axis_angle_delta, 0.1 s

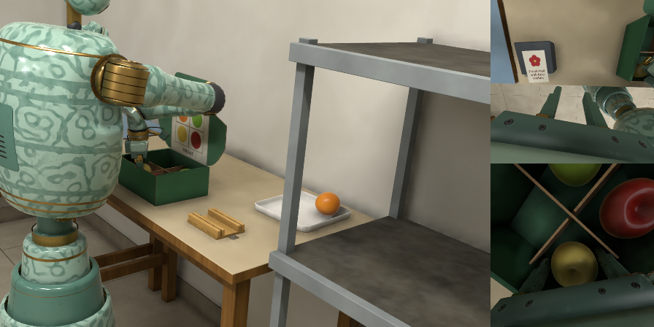R 338 58 847, 11 -1 -99, -64 -77 -6, 85. L 332 326 1047, 1 0 -100, -29 -96 0, 41. Base. Camera -735 -1404 1472, 70 65 -30, 70 -71 8

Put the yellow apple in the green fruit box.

right position: 0.0 0.0 0.1; gripper: 9.1
left position: 0.0 0.0 0.0
base: 0.0 0.0 0.0
